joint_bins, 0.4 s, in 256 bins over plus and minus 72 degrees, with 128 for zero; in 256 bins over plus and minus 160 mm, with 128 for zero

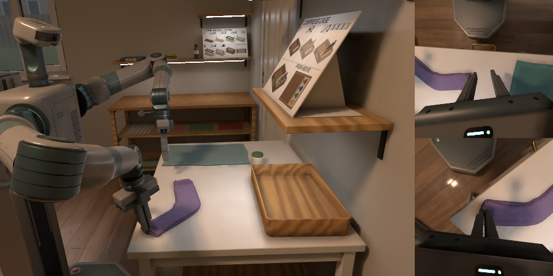R joints 102 52 -122 141 -110 64 -43, 418 -217 15, 11 11 -99, 69 71 15, 5. L joints 112 46 -116 137 92 -64 99, 432 173 97, 3 -14 -99, -21 97 -14, 40. Torso joints 633. Base. Camera 622 -1011 594, 0 94 -33, 100 -1 -3

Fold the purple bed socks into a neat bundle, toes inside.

140 115 136 119 161 136 117 4 128 128 128 128 128 128 128 80 128 128 128 128
